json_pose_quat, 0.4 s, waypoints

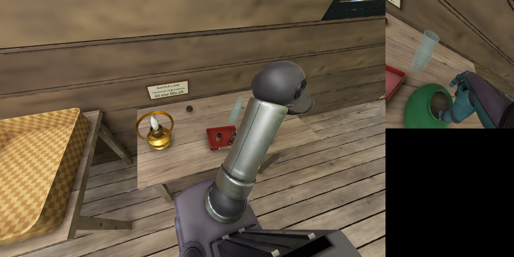R 380 -435 166, 0 1 -100, 95 -32 -1, 44, tips 15 6 125, 15 87 125, 6 44 74, -10 40 66, -21 39 59. Base. Head -17 52. Camera 13 130 729, 59 -18 -79, -29 -96 0
{"arm": {"position": [0.380, -0.435, 0.166], "rotation": [0.006, -0.813, -0.582, -0.002], "gripper": 0.044, "thumb": [0.015, 0.006, 0.125], "index": [0.015, 0.087, 0.125], "middle": [0.006, 0.044, 0.074], "ring": [-0.010, 0.040, 0.066], "little": [-0.021, 0.039, 0.059]}, "base": [0.000, 0.000, 0.000], "head": [-0.296, 0.906]}

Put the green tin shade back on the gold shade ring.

{"arm": {"position": [0.376, -0.454, 0.127], "rotation": [0.002, -0.819, -0.574, -0.002], "ring": [-0.010, 0.040, 0.065], "little": [-0.022, 0.040, 0.058]}, "base": [0.001, 0.000, 0.000], "head": [-0.295, 0.905]}
